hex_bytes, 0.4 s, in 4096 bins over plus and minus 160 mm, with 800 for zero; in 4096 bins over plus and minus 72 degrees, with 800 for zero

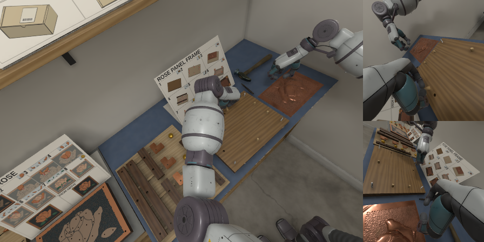R 394 699 645, 0 100 0, -100 0 0, 12, tips 25 36 133, 26 81 135, 8 55 93. L 109 717 515, -11 98 17, -90 -3 -43, 0, tips 25 -44 133, 28 -67 136, 9 -56 79. Base. Camera 1607, -14 84 53, 99 16 0

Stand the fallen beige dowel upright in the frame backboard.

800800800800800800E708008008008008008008008008007F07E381695E63DA3AFFC800800800800800800800800800800800800
